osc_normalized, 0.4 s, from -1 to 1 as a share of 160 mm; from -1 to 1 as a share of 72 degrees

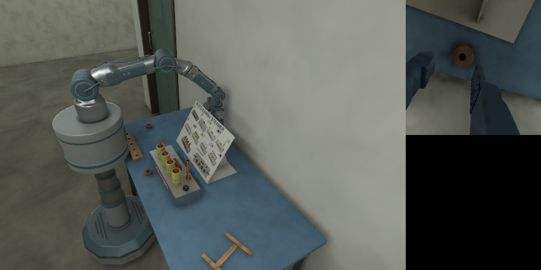R 720 -131 69, 0 2 -100, -1 100 2, 58. Base. Camera -8 -1269 1009, 39 70 -60, 88 -48 1

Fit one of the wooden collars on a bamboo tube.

[0.011, 0.015, -0.204, 0.063, -0.003, 0.001, -0.28, 0.000, 0.000, 0.000]
